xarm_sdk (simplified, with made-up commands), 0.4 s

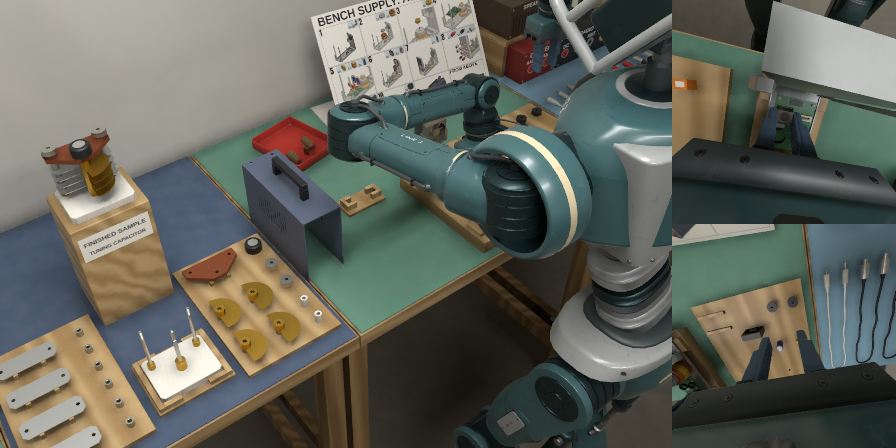R 494 -333 157, 0 0 -100, 0 -100 0, 35. L 321 -14 64, -26 0 -97, 0 100 0, 19. Base. Camera -459 839 1001, 63 -40 -67, -57 -82 -4
right.set_servo_cartesian([494.0, -333.0, 156.9, -179.8, 0.0, -0.2])
right.set_gripper_position(272)
left.set_servo_cartesian([321.4, -14.4, 63.8, 179.8, -14.8, -179.7])
left.set_gripper_position(146)
base.move(0.0, 0.0, 0.0)

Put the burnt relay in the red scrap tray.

left.set_servo_cartesian([322.4, -14.4, 67.3, 179.8, -14.8, -179.7])
left.set_gripper_position(0)
